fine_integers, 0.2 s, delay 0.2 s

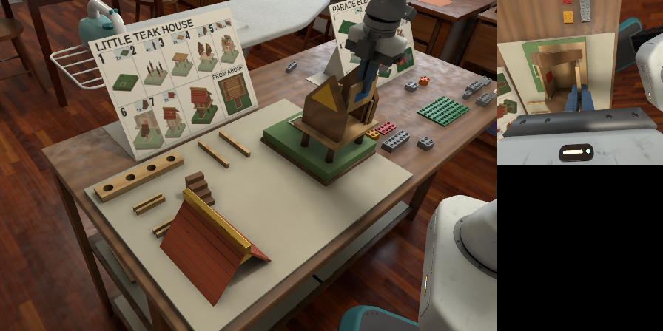R 394 -184 238, 0 1 -100, -91 42 0, 5. Base. Camera 346 620 651, 27 -71 -66, -92 -40 5
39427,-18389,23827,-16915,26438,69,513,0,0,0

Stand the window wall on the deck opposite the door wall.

39431,-18389,23210,-16902,26432,60,13,0,-1,-1
